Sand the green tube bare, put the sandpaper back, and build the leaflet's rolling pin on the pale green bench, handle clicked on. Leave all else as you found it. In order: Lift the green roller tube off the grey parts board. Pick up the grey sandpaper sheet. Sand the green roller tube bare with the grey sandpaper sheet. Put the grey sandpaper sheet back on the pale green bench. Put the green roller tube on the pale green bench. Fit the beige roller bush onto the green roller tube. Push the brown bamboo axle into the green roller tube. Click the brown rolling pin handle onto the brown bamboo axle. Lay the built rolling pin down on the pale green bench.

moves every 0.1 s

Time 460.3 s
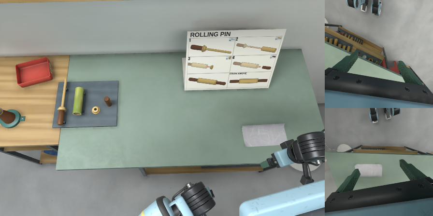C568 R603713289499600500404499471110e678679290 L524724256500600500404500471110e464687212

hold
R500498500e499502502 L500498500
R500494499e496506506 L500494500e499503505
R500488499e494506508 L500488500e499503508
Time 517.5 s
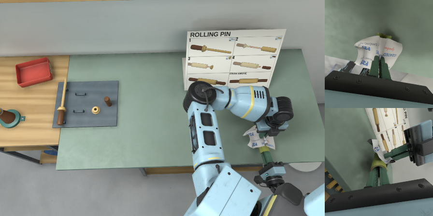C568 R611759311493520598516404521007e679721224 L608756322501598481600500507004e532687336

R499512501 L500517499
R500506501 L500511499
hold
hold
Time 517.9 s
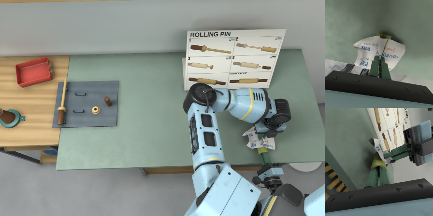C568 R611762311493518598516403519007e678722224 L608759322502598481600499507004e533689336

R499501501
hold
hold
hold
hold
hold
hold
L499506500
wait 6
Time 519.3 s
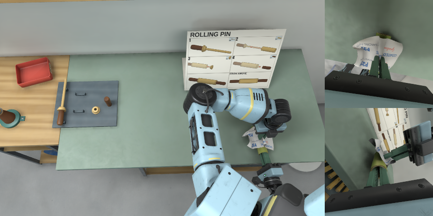C568 R611762311493518598516403519007e678723224 L608759322502598481600499507004e533689336

hold
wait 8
R500501501498500502500 L498508510
R501501501498500504500 L498510523
R501501501498500504500 L497513536
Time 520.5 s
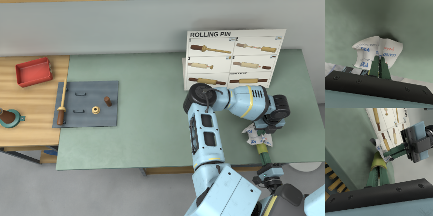C568 R612762311493518598520404519007e678723223 L608760328502598481600499507004e533689336

R501501501498500504500 L497513539e504500500
R500501501499500505500 L498508509e502499500
R500502501499501505500 L501501473
R500501501499501504500 L502498452
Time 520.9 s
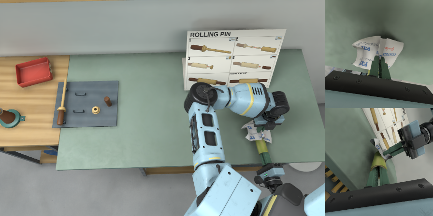C568 R612762311493518598526405519007e678724222 L609760328502598481600499507004e533688336

R501501501498500504500 L502496447
R501501501498500505500 L502496446499500501500
R501501501498501505500 L502497453
R500500501498501504500 L501503488
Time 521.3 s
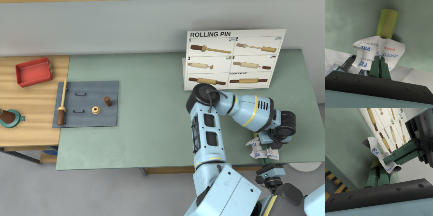C568 R612762311493517598533407518007e678725221 L610757310502598482600500507004e535689336

R501500502497501504500 L499509526
R501500502497500505500 L497513548
R500500501498500505500 L497515551e497498501
R500500501498501504500 L497515551e501499501
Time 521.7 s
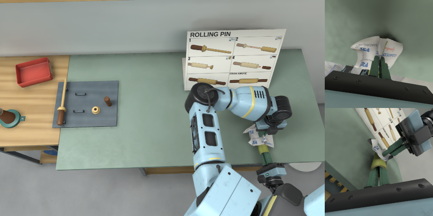C568 R613762311493518598540410519007e678725220 L609760328502598481600500507004e534688336

R500500501498501504500 L497514544e503501500
R500501501498500504500 L498508510
R501501500499500505500 L500502472
R501501500499501505500 L502498451
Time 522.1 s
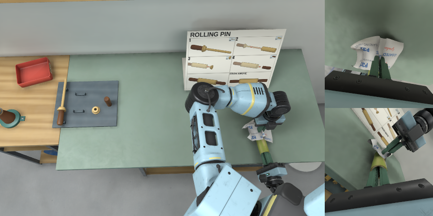C568 R613762311493518598546413520007e679726219 L609760328502598482600500508004e534688336

R500501501499501504500 L503496446
R500501502499500504500 L504496446
R501501502498500505500 L503497454
R500500502498500505500 L501503488
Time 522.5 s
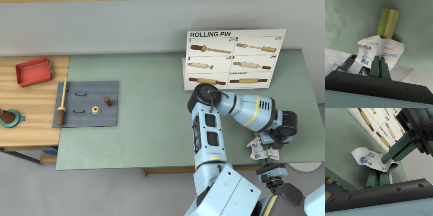C568 R613762311492518598552417519007e678727218 L611757310502598482600500507004e536689336

R500500502498501504500 L499510526
R500500502498501504500 L497514548
R498500497498500505500 L496516557e496498500
R497500493498500505500 L495518562e499498501
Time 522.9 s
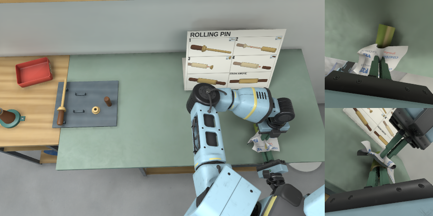C568 R615762315494518598558420518007e677727218 L611758323502597476600499506005e536689336

R497501488498500505500 L494520562
R497502485499499504500 L494515531
R500501502500500500500 L500501502500500500500
hold
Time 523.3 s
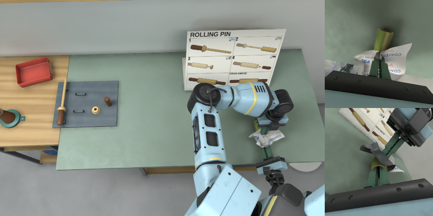C568 R615762318495518598561422517007e676728220 L612758327502596471600499505004e536689336

hold
L499504505
hold
hold
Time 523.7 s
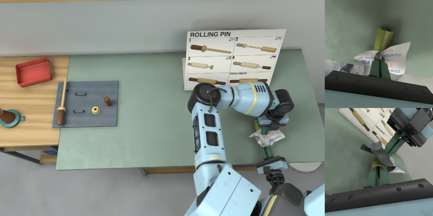C568 R615761318494518598560422518007e676727220 L612758327502596472600499504003e536689336

hold
hold
hold
hold
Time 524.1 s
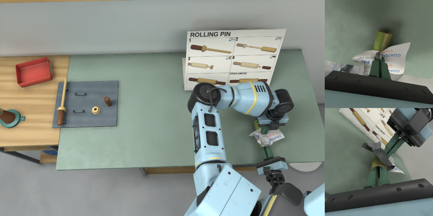C568 R615761317494518598560422518007e676727220 L612758328502596473600499505003e536689336

hold
hold
hold
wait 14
R500501496 L499502499
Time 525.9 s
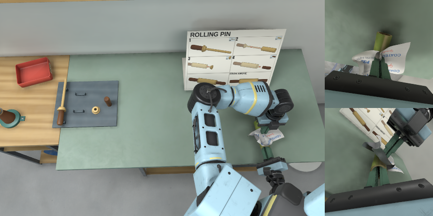C568 R615761317494518598560422518007e676728219 L612758328502596474600499505003e536689336

R499501494499499500500 L499501496502499500500
R499501492 L498499494504499501500
R499501490499499500500 L498498492504498501500
R499501490 L498497492504498501500
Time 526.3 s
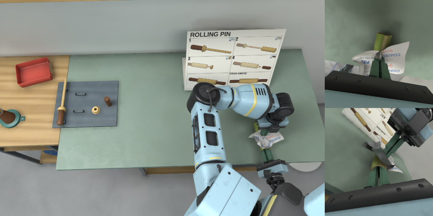C568 R614761315494518598560422518007e678728218 L611758326502597477600500506003e535689336

R498501491498499500500 L498496492504499501500
R498502492 L498496494504499500500
R499502493 L499497495503499500500
hold
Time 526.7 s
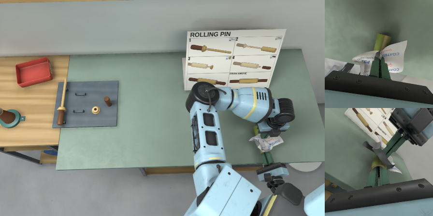C568 R614761311493519598560422520007e679728216 L610757323502598483600500508003e535688336

hold
hold
hold
L500500503
L500501505
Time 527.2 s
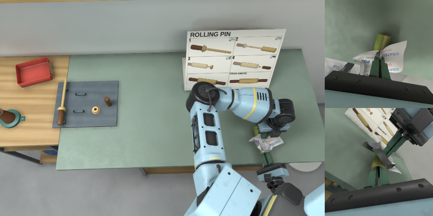C568 R614761310493519598560422520007e679728216 L610757323501599483600500508003e535688337

L499502509
L499502513
L499502515
L499503516
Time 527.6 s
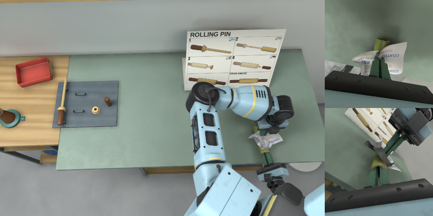C568 R614761311493519598560422520007e679728216 L610758327501598482600500508003e535688336

L499503516e501496501
L499503515
L499502513
L499501509
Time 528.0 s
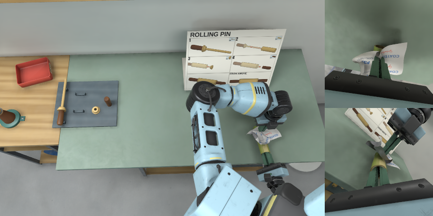C568 R614761311493519598560422520007e679728216 L610759331501598482600500508003e535687337

L499501506
hold
hold
hold
hold
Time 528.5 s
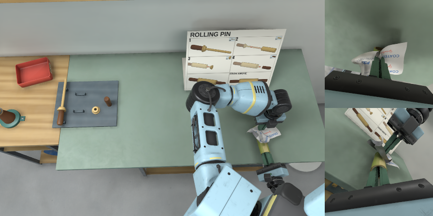C568 R614761311493519598560422519007e679728216 L610759333501598483600500508003e535687337

L500500504
R500501498 L499499507
L499497510
R500500498 L499495513
